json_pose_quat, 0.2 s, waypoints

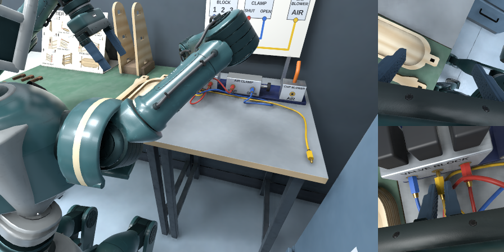R 576 -304 903, 52 -4 -86, -11 -99 -2, 13. L 306 -109 1090, 5 -44 -90, -99 -12 0, 110. Base. Camera -222 -443 1288, 78 18 -60, 21 -98 -1
{"right": {"position": [0.576, -0.304, 0.903], "rotation": [0.007, 0.962, -0.057, 0.269], "gripper": 0.013}, "left": {"position": [0.306, -0.109, 1.090], "rotation": [0.152, 0.730, -0.644, 0.170], "gripper": 0.110}, "base": [0.000, 0.000, 0.000]}

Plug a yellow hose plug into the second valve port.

{"right": {"position": [0.579, -0.305, 0.902], "rotation": [0.006, 0.961, -0.057, 0.272], "gripper": 0.000}, "left": {"position": [0.306, -0.109, 1.089], "rotation": [0.152, 0.731, -0.644, 0.170]}}
